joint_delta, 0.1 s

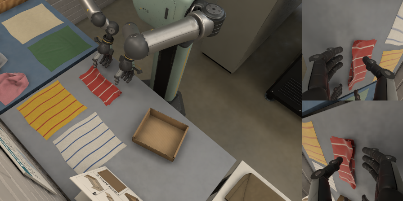R joints 26 65 -75 143 -46 -75 -48, 322 -220 52, 49 -1 -87, -87 6 -49, 50, tips 0 -35 145, 23 33 147, 0 33 147, -23 33 147. L joints 93 -17 -122 120 -78 -31 47, 331 -45 70, 41 -2 -91, 91 -5 41, 50, tips 0 35 145, 23 -33 147, 0 -33 147, -23 -33 147. Torso joints 785. Base. Camera 903 499 1202, -44 -26 -86, -62 78 8

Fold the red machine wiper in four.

R509500492499498501505501t500500500i500500500m500501500r500501500 L503510506501505507487501t500501500i500498500m500500500r500499500 B500500500
